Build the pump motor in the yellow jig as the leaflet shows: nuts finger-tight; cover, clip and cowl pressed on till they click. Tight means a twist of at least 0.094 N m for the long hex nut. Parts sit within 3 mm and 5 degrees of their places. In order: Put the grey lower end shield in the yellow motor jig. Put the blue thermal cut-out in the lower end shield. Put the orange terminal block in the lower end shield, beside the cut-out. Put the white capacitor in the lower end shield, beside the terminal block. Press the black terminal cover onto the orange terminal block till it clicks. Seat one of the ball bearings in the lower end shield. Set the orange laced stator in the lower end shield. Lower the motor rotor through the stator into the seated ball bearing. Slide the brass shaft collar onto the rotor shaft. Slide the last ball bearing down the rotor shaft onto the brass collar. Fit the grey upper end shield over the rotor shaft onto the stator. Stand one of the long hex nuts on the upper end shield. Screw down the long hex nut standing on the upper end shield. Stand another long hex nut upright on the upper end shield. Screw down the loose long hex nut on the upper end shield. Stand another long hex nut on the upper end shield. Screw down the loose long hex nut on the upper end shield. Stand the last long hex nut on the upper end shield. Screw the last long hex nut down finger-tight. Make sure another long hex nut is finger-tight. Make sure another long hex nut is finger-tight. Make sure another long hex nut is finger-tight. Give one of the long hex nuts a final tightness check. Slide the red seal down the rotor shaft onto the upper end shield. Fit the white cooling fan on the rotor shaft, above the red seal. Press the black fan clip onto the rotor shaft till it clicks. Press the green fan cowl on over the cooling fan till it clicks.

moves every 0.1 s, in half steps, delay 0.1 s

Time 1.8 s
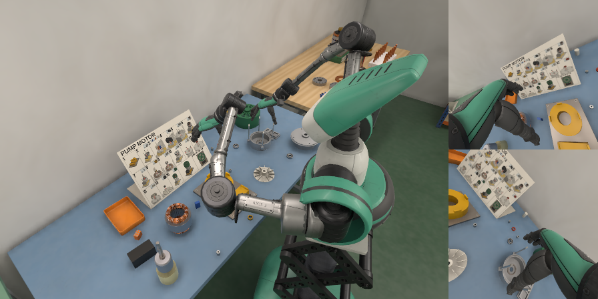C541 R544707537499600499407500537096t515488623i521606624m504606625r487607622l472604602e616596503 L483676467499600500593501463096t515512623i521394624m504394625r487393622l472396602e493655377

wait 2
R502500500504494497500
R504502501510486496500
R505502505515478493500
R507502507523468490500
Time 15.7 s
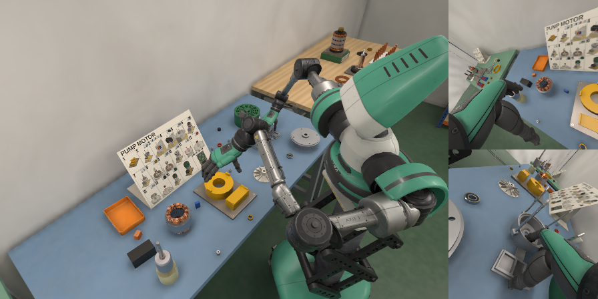C541 R560759574496600496432495427090t515495624i523602626m506599625r490540566l479539560e590646549 L494676422500600500599501515096t515512623i521394624m504394625r487393622l472396602e548655349

Rm500495500
Rm501495500
Rm501495500
Rm500495500
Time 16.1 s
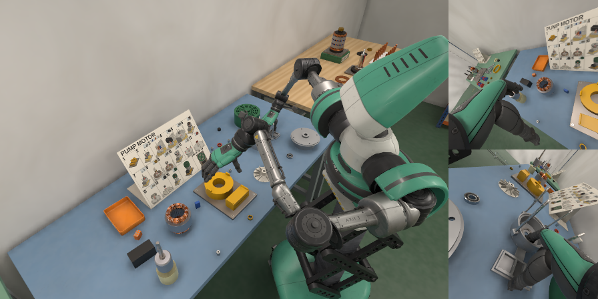C541 R560759574496600496432495427089t515493624i523602626m506592625r490540566l479539560e591646549 L494676422500600500599500515096t515512623i521394624m504394625r487393622l472396602e548655349

Rm500495500
Rt500510502i500498501r500500499
Rt501529502i500489503m500488499r500500497l500500498
Rt502547498i499480503m499480496l501500497
Rt502547497i499480503m499477496r500500497
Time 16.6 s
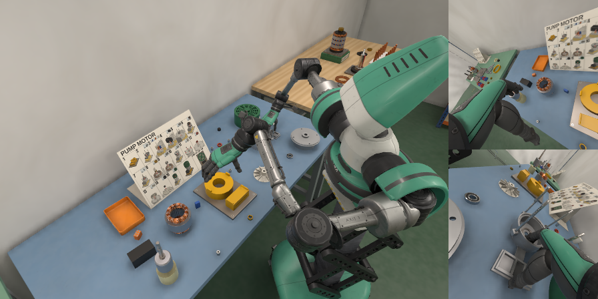C541 R560759574496600496432495427082t515497625i523598627m507590625r490540564l478539559e591646549 L494676422499600500599501515096t515512623i521394624m504394625r487393622l472396602e548655349

Rt502546495i500481502m499476495r500500497l501501497
Rt503547495i500483502m499475495r500500497
R500498500r500500497l500500498 L502500498
R500480500t502548495r500500497l500500498 L505500481500502500500
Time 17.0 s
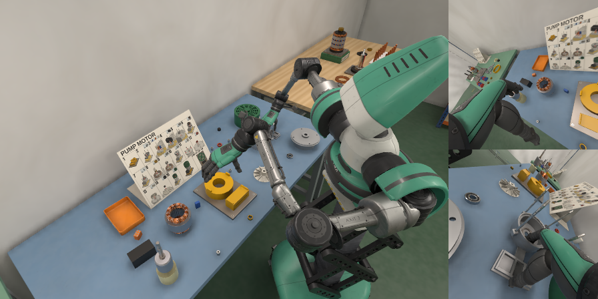C541 R560759574497600497432496427078t515498625i523594627m506589625r490540561l479540555e590646549 L494676422500600500599501515096t515512623i521394624m504394625r487393622l472396602e548655349

R500458500 L512500460
R500428500r500501497l500501498 L517502430500504500500
R501404496 L523504407500506500500
R499392496 L527504392502508500500
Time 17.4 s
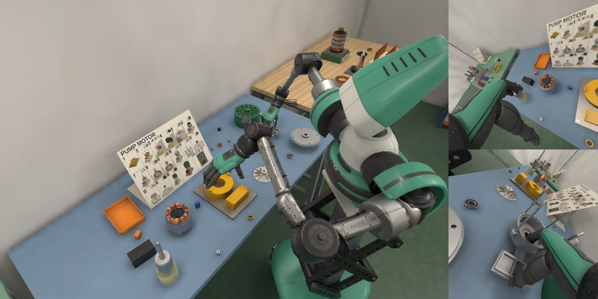C541 R560750575497600497432496427078t515498625i523594627m506589625r491541558l479540553e590639548 L497677412499600500599501513096t515512623i521394624m504394625r487393622l472396602e551657342

R499396496m500476495r499501499l500501499 L528504388500508498500e557512404
R500420498 L528506388500506498500e566508408
R500444500 L527504390500506498500e575508411
R500470500i499485502r500502499l500501499 L527506390500508500500
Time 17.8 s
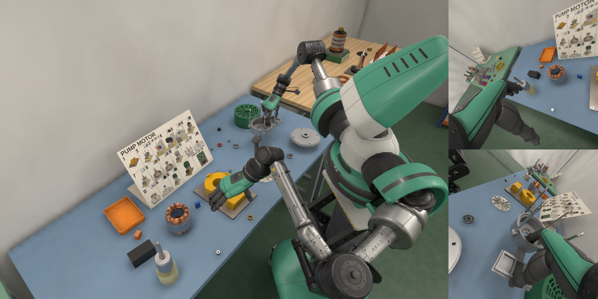C541 R560732574497600498432496427078t515498625i523594627m507589625r490542557l478541552e590625543 L502678390499600500600501508096t515512623i521394624m504394625r487393622l472396602e562660322

R502486498 L528506388500508500500
R502494498 L528506386500508498500
L528504388500506498500
L525504395500506498500
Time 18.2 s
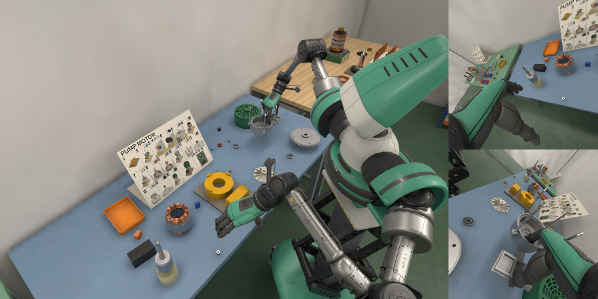C541 R560730574497600497432496427079t515498625i523596627m507589625r490543556l478542551e590622542 L508679367500600500600500502096t515512623i521394624m504394625r487393622l472396602e580662306

L523504407500506500500
R500494498496500503500 L519504428
L512502449500502500500
L506500473
